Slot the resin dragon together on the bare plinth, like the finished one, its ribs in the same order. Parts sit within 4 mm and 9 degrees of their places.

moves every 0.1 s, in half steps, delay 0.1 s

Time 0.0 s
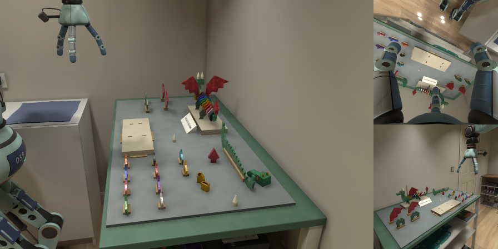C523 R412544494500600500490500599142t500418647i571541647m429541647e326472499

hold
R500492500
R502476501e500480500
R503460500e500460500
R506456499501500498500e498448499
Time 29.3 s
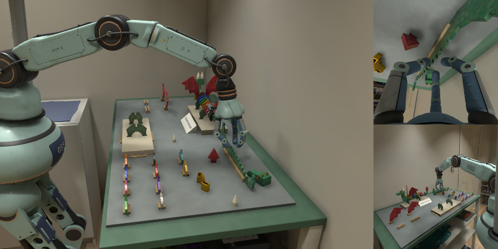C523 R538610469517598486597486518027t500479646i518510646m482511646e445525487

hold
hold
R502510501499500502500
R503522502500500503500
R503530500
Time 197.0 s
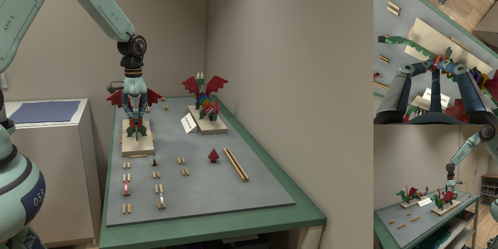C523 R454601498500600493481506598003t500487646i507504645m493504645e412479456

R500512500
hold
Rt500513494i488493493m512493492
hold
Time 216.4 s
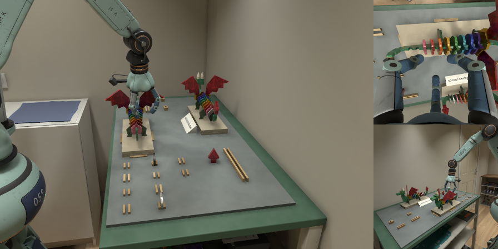C523 R460593496499599516541486590051t500466647i528516647m471517647e410474445

R530490395494532501500t500503499i496498499m504497499
R530492393494532501500t500507498i491495497m509495497
R530494393493532500500t500502499i497499499m503498499
R530498393493532500500t500507498i493496497m507496497
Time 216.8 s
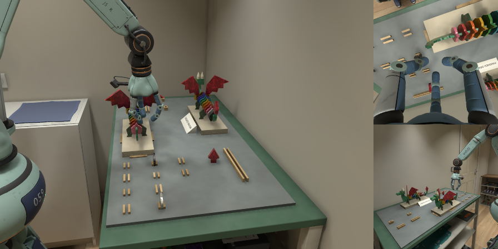C523 R467591473501599513561489578031t500476646i519511646m480512646e408471436

R530500393493532502500t500501501i501501501m499500501
R530506393493532502500t500501500i498499500m502499500
R531512394493534502500t500499502i503502502m497501502
R530522395493534502500t500502499i497498499m503498499
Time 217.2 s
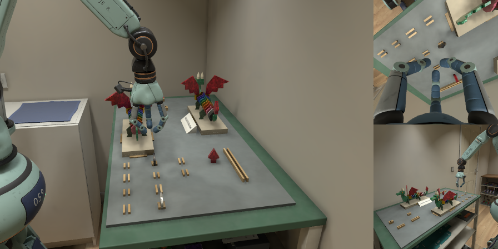C523 R473591450503600508578493562023t500480646i516510645m484509645e409470429

R529534397493534502500t500499501i502501501m498501501
R528546401493532502500i502501501
R527554406493532502500
R527556413494530501500
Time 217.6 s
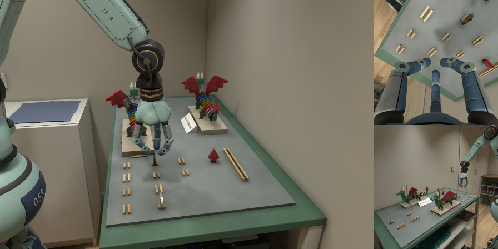C523 R479598427502600504591497540024t500479646i517510646m483510646e417474423

R523554422496528502500
R516542442496522502500
R510528463497514500500
R505514484497506500500
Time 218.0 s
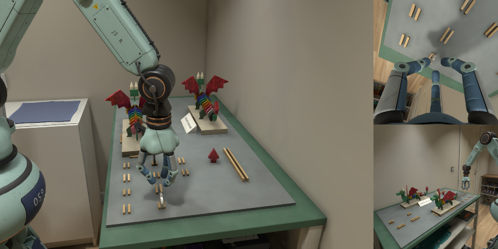C523 R483609411500600501598500521026t500479647i518510646m482510646e427480416

hold
R500500500
hold
hold
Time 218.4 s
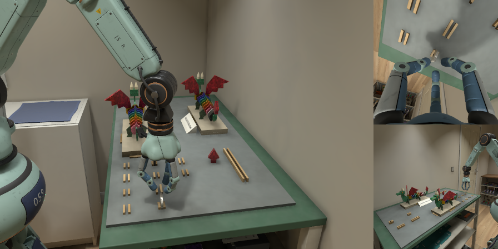C523 R484610409500600500598500518026t500479647i518511646m482510646e428482416

R500512500
R500524500502500501500
R500532500
R503534500
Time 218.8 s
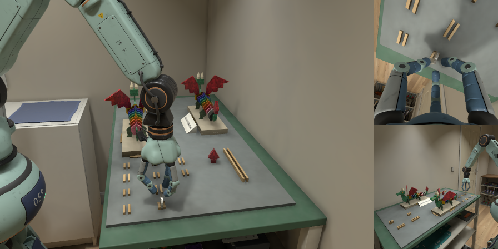C523 R484614409499600501598501518026t500479647i518511646m482510646e430483415

R500530500
R500524500
R500514500
hold
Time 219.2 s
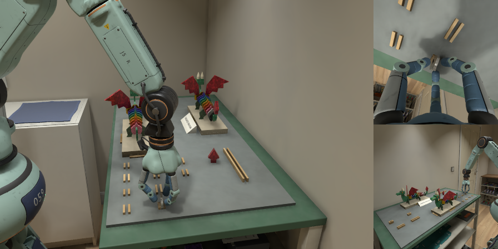C523 R484620408499600501598501518026t500479647i518511646m482510646e434486415

hold
Rt500505500i496498500m504498500
hold
Rt500505500i496497500m504498500
Rt500505500i496497500m504498500
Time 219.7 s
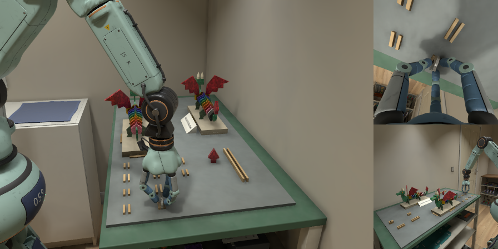C523 R484620408499600501598501518019t500483647i515509647m485509647e434487415

Rt500505500i496497500m504498500
Rt500505500i496498500m504498500
Rt500501500i495497500m504497500
Ri500500499m505497500
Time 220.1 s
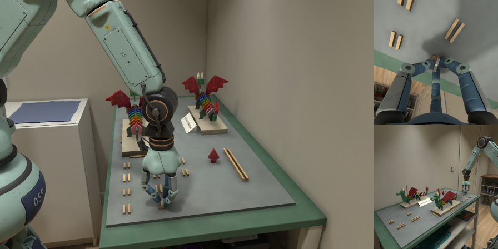C523 R484620408499600501598501518010t500487647i511507647m489507647e434487415

Rt500500499i501500499m505497499
Rm506496499
Rt500505498i495497498m503497498
Rt500510495i490493495m508494494
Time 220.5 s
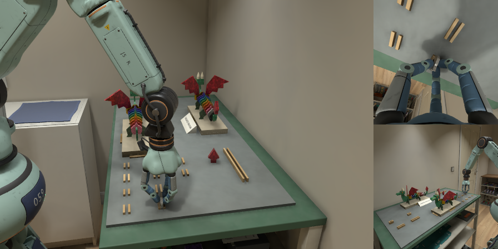C523 R484620408499600501598501518008t500486647i511507646m493505647e434487415

Rt500514494i485491492m512492491
Rt500514493m513490491
Ri488492493m511491492
Rt500512494m513491491
R500490500
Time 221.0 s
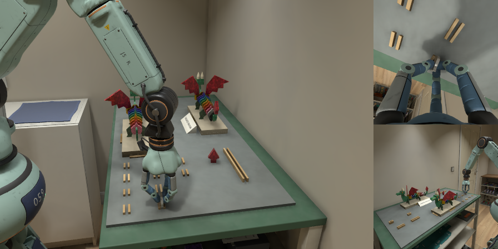C523 R484620408499600501598501518003t500488646i506505645m494505646e434487415

R499474502
R495460514500492500500
R490450530500480500500
R485442544499470502500
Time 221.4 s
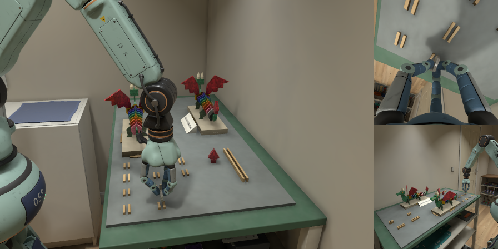C523 R483613410499600501597500523002t500488647i506505645m494505646e431484416

R482438551499464502500
R480436555499462502500i489491492
R480438555500464503500
R477444558500464503500
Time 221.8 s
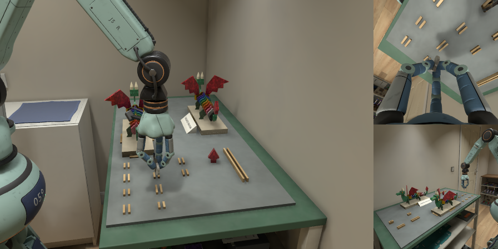C523 R479600421499600499588501548002t500488647i506505645m494505646e421476421

R478450561500462503500
R477458565499462502500
R477466568500464500500
R475474571500462500500
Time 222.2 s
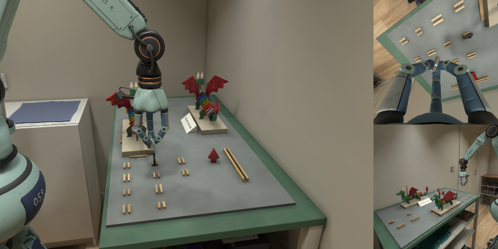C523 R475590435498600498571503570002t500488647i506505645m494505646e411471426

R473482574500462503500
R473490577500462503500
R472494581500462500500
R471498580500464500500
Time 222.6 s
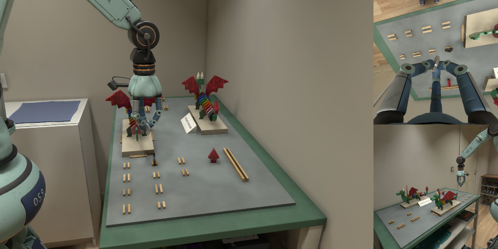C523 R469586451498600497548503587002t500488647i506505645m494505646e407469430

R469500582499464502500i489490492
R471502583499462502500
R472502581502464501500
R472510579502464501500
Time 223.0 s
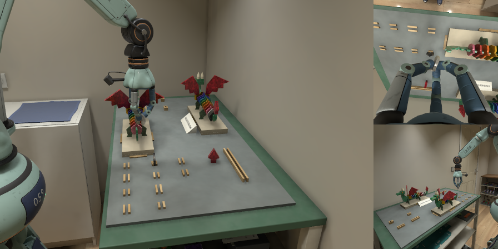C523 R463586469499600495522505597002t500488647i506505645m494505646e405469436

R474522573500462500500
R477536565500464500500
R481548553500466500500
R486546539500472500500
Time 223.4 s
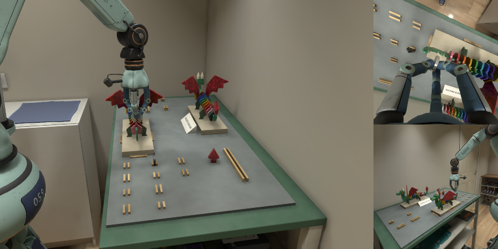C523 R457592484500600495495505600002t500488647i506505645m494505646e407472444

R490534527500480500500
R494520515502488501500
hold
hold
